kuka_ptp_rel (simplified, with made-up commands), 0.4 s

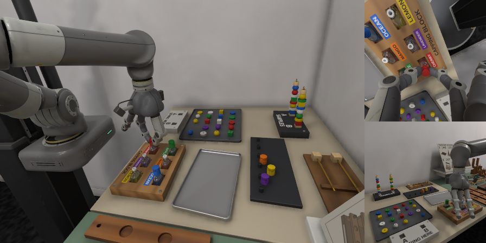R joints 80 59 106 136 -81 93 -115, 376 7 72, -6 4 -100, -81 59 7, 12, tips 0 -18 175, 30 123 159, 0 17 177, -30 124 158. Torso joints 610. Base. Camera 606 -521 391, -20 88 -43, 98 17 -11

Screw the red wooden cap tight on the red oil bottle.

PTP_REL {A1 0.78, A2 -0.30, A3 0.16, A4 0.30, A5 0.65, A6 -1.16, A7 8.94}
GRIP(0.0)
